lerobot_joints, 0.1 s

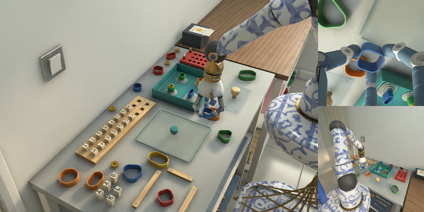R joints -63 29 -40 116 27 44 10, 414 204 82, 0 0 -100, 100 -6 0, 36, tips 0 -26 146, 23 13 147, -22 13 146. Torso joints 561. Base. Camera 129 1099 864, 37 -68 -64, -87 -49 2
{"j1.pos": -63.2, "j2.pos": 29.3, "j3.pos": -40.5, "j4.pos": 115.6, "j5.pos": 27.0, "j6.pos": 44.4, "j7.pos": 10.0, "grip.pos": 25, "thumb_x.pos": 0.0, "thumb_y.pos": -25.8, "thumb_z.pos": 146.3, "index_x.pos": 22.8, "index_y.pos": 13.2, "index_z.pos": 146.7, "middle_x.pos": -22.0, "middle_y.pos": 13.0, "middle_z.pos": 146.0, "t1.pos": 561.2, "forward.pos": 0.0, "left.pos": 0.0, "turn_left.pos": 0.0}

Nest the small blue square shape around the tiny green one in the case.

{"j1.pos": -58.3, "j2.pos": 32.8, "j3.pos": -44.1, "j4.pos": 112.2, "j5.pos": 30.6, "j6.pos": 47.0, "j7.pos": 18.0, "grip.pos": 15, "thumb_x.pos": 0.0, "thumb_y.pos": -23.0, "thumb_z.pos": 145.5, "index_x.pos": 18.1, "index_y.pos": 10.5, "index_z.pos": 144.6, "middle_x.pos": -18.8, "middle_y.pos": 11.1, "middle_z.pos": 144.7, "t1.pos": 560.6, "forward.pos": -0.1, "left.pos": 0.0, "turn_left.pos": 0.0}
